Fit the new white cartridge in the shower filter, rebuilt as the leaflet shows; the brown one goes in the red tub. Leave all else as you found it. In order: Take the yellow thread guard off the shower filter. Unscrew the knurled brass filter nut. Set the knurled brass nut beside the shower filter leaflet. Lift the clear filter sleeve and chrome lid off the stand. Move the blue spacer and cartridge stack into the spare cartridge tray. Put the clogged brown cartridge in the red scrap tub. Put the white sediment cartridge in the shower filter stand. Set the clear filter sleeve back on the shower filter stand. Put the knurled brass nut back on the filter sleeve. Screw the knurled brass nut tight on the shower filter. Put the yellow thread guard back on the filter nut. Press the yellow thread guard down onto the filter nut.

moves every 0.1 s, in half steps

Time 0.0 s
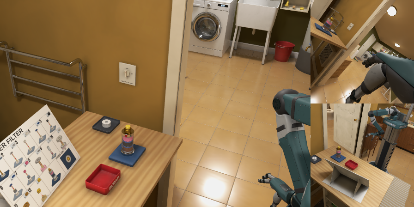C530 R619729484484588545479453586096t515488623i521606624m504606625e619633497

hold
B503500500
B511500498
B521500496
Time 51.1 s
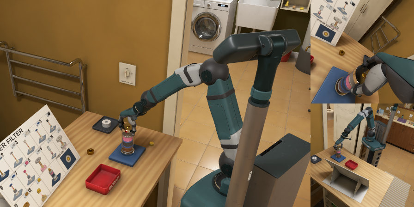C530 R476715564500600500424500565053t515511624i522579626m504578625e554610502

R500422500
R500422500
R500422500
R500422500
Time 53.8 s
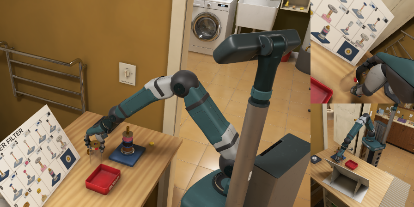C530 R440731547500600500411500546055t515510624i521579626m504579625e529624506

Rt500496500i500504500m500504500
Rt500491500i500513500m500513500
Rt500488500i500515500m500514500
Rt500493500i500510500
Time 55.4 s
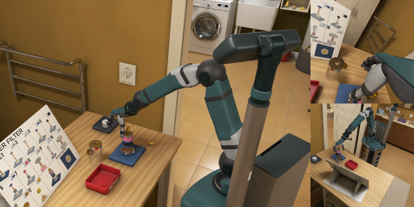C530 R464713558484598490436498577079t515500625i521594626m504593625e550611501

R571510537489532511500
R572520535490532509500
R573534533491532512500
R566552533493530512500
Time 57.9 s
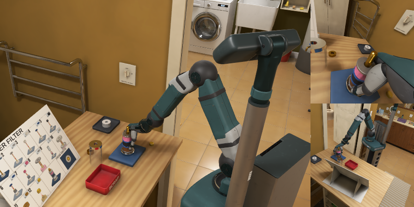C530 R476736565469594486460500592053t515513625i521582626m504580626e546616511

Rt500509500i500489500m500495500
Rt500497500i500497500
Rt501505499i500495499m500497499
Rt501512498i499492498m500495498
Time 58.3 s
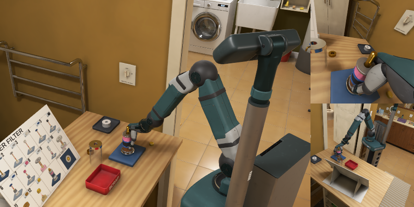C530 R476735565469594486460500592047t515514625i521576626m504575626e546616511

Rt502518497i499490498m500494498
hold
Rt501518497i500489498m501494499
Rt501517497
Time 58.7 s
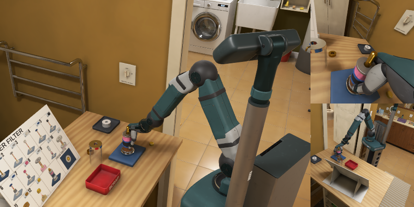C530 R476736565469594486460500592044t515516624i521575626m504574625e546616511

hold
hold
R500478500
R500458500
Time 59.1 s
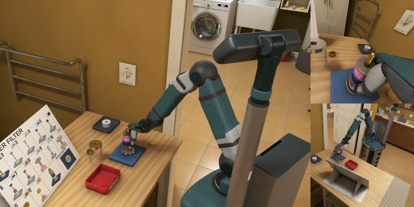C530 R476735564469594486460500592043t515516624i522575626m504574625e547616511

R500444500
R500442500
R500438500
R500438500
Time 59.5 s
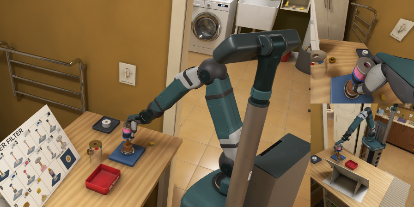C530 R476722565469594486460500592043t514516624i522575626m504574625e553611505

R500440500
R499440502
R499438502
R495442507t503517497
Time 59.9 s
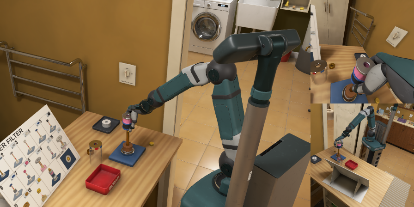C530 R476709565469594486460500592043t514516624i522575626m504574625e559608499

R480462533500502500500
R462488562500504500500
R454516578500506500500
R453534580500506500500
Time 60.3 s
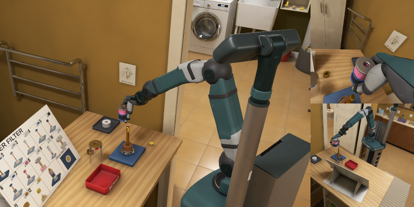C530 R469705576469594487463501593043t516516624i522575626m504574625e554611505

R455542579
R457546580501504503500
R457548580501506503500
R455548579
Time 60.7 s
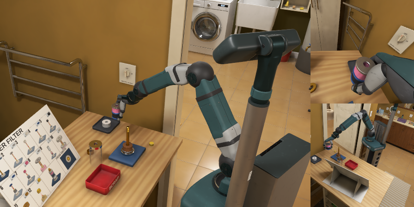C530 R460715592469594488466501594043t516516624i522575626m504574625e543622518

R455548579502504501500
R457548582
R457548580501504503500
R457548580501504503500
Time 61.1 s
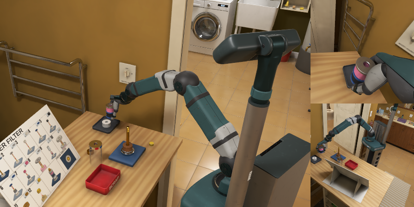C530 R450725609469594488468501595043t516516624i522575626m504574625e533638531

R456552577
R461556571502502501500
R474556550501502503500
R487550527
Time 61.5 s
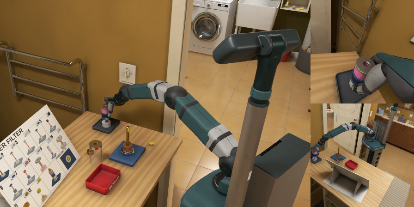C530 R442735622469594489470501595043t516516624i522575626m504574625e526659540

R496528509
R501510503
hold
hold
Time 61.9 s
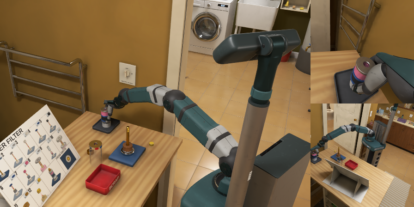C530 R442740624468594490470500595043t516516624i522575626m504574625e526662541

R504508501500500500500
R505518504
R503520503
R502516501
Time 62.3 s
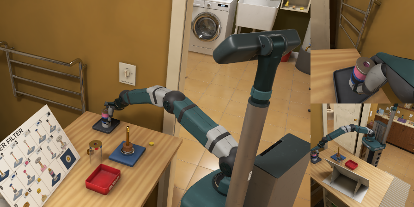C530 R442743625468594490470500596043t516516624i522575626m504574625e526664542

hold
hold
hold
R500500500t500508499i500494499m500497499
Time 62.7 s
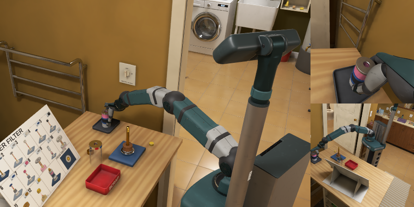C530 R442744625468594490470500596043t516516624i522575626m504574625e526664542

Rt500499500i500499500m500499500
Rt500498500i500502500m500502500
Rt500496500i500505500m500505500
Rt500491500i500512500m500513500
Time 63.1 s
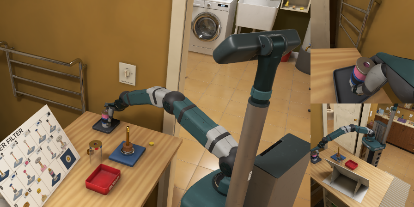C530 R442744625468594490470500596050t515513624i522578626m504577625e526664542

Rt500487500i500514500m500516500
Rt500491500m500511500
Rt500496500i499504500
hold
Rt500501500
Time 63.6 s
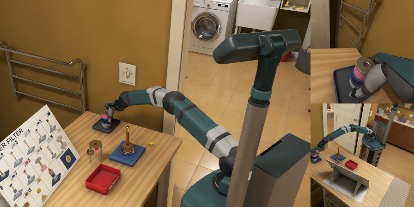C530 R442744625468594490470500596073t515502625i521590626m504590626e526664542

R509496504500502500500
R527490509500504500500
R546482508500506500500
R561476503500508500500
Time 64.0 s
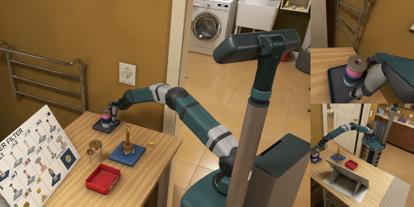C530 R449742626467594491474500596072t515503624i521590626m504590625e528659542

R571478483500506500500
R574482456500504500500
R572484434
R569486424
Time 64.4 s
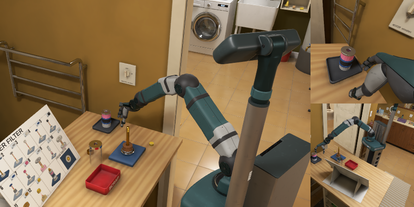C530 R464738616466594493476499597072t515503625i521590626m504590625e536642537

R564486420
R559486418
R552486413
R546488411498496499500
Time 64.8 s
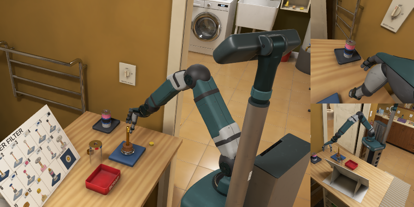C530 R477735598466594492476499597072t515503625i521590626m504590625e543627527

R539488408499494497500
R532486405499492497500
R526486403498492499500
R520490402498490499500
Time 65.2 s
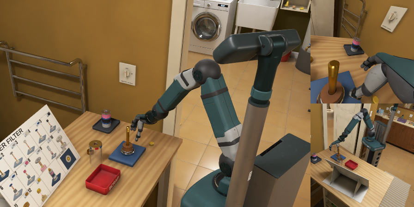C530 R484732578467594491471499596072t515503625i521590626m504590625e549617516

R513504419498490499500
R506522448
R499526476498496499500
R497516492
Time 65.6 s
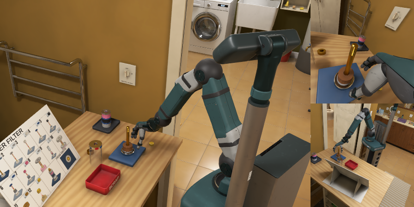C530 R486735569468594489467500594072t515503625i521590626m504590625e550615512

R497504497
hold
hold
hold
R481504493500496500500t500504500i500497500m500495500
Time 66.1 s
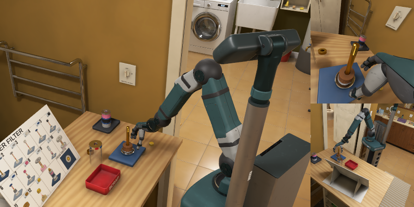C530 R485736568468594489467500594072t515503625i521590626m504590625e550615512

R465508484500492500500
R456510480500490500500t500504500m500495500
R460508482500492500500t500504500i500497500m500497500
R475504488i500497500
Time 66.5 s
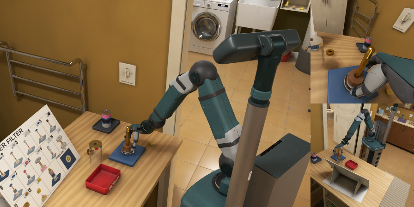C530 R477737565469594487461500592064t515507625i521587626m504585626e545617512

R491500494500498500500i500497500
Rt500502500i500500499m500498500
Rt500507500i500497500m500497500
Rt500503500i500499500m500499500
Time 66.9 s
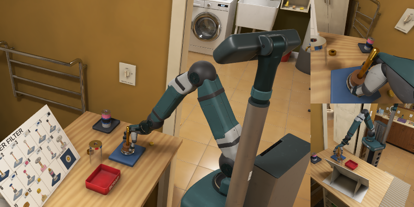C530 R476738564469594486460500592058t516511625i521584625m504583626e545617512

Rt500499500m500501500
Rt500509500i500489500m500488500
Rt500511500i500488500
Ri500488500
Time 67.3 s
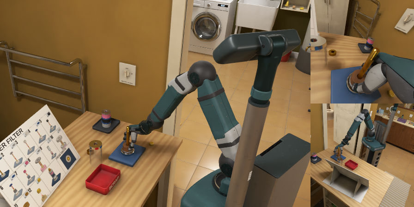C530 R476738564469594486460500592042t516518625i521575626m504574626e545617512

Rt500503499i500499499m500500499
Rt500511498i500496499m500499499
Rt501518496i500492498m500497498
Ri500490498m500495498
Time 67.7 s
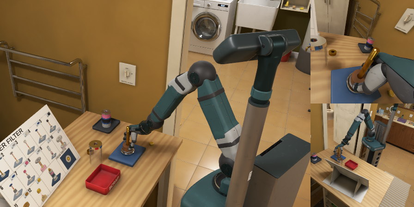C530 R476738564469594486460500592040t515520624i521575625m504574625e545617512

Rt501518496i500487498m500492498
hold
hold
R500476500t502518496
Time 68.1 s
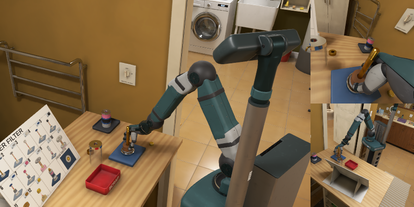C530 R476737564469594486460500592039t515520624i521574626m504573625e545617512

R500448500
R500424500
R500412500
R500408500
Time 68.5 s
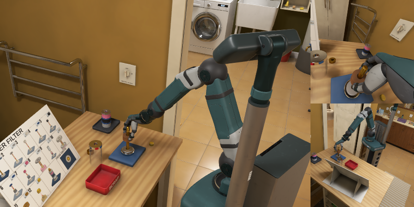C530 R476721564469594487460500592039t515519624i521574626m504573625e552611505

R500406500
R498406499
R495412491499500502500
R481444460497498507500
